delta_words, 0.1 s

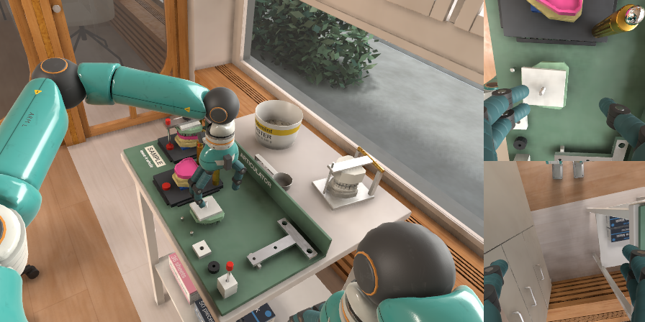R 145 472 161, 0 100 0, -41 0 91, 126, tips 0 -75 146, 12 74 147, -12 74 147. L -13 602 590, 0 100 -1, 84 0 54, 80, tips 0 49 145, 12 -48 146, -12 -48 147. Camera 1553, 5 65 76, 100 -7 0

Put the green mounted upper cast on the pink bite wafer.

R right 0 L left 2 up 3 tipaway 0 open 1t500500500i500499500m500499500
